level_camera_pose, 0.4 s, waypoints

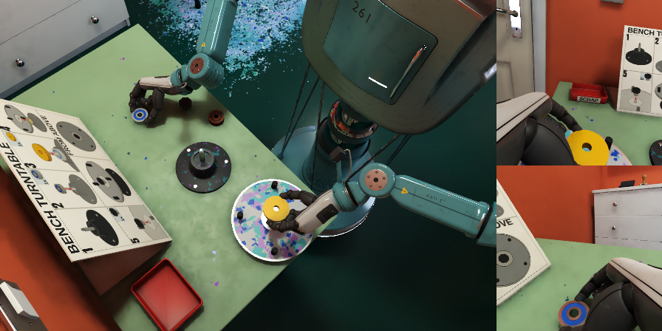R -246 881 541, -46 71 -54, -76 0 65, 22, tips 15 21 124, 15 72 125, 6 44 67. L 99 814 262, -66 67 34, 46 0 89, 34, tips 15 -13 124, 15 -79 125, 7 -45 63. Base. Camera 899, 4 91 41, 100 -4 0
R439720385454571446424500565022t500500500i500500500m500500500 L525703316434567534546500589034t500500500i500500500m500500500 B500500500

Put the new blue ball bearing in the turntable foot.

R440707384454570445423500564007t501517496i502483496m500500497 L525703316434567534546500589019t501481497i501518497
